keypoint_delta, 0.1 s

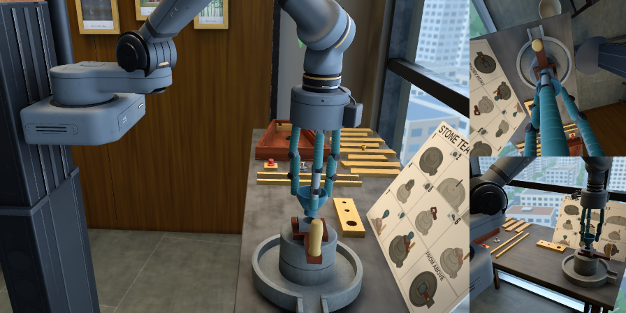R 146 348 692, -1 100 0, -91 0 -42, 56. Base. Camera 545, 0 37 93, 100 0 0

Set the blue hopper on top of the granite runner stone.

R500501500496500496504500500 B500500500
